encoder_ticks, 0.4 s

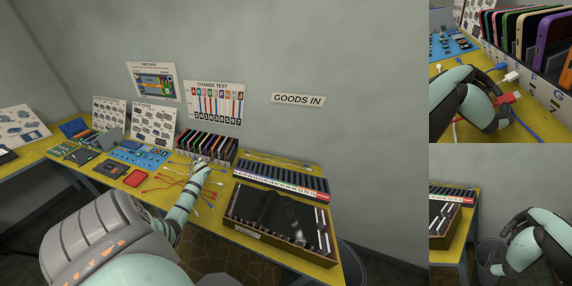R joints -6 51 12 129 91 -77 59, 377 -289 1014, 2 57 -82, 100 -4 0, 14, tips 14 21 91, 14 58 91, 6 37 62. L joints 11 13 25 83 -10 -65 119, 464 554 825, 63 13 -77, 19 -98 -1, 5, tips 15 -26 91, 15 -50 92, 5 -38 53. Torso joints 318. Base. Head 44 35. Camera 84 60 1462, 56 57 -60, 69 -72 -4
1985,2624,2188,3512,3079,1167,2716,14,14,21,91,14,58,91,6,37,62,2175,2199,2336,2991,1934,1309,3403,5,15,-26,91,15,-50,92,5,-38,53,318,0,0,2048,2544,2445

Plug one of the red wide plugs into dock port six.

1984,2624,2189,3513,3080,1167,2716,14,14,21,91,14,58,92,6,37,62,2232,2211,2344,2899,1884,1328,3444,0,16,-41,83,19,-36,83,5,-38,52,318,0,0,2048,2544,2445
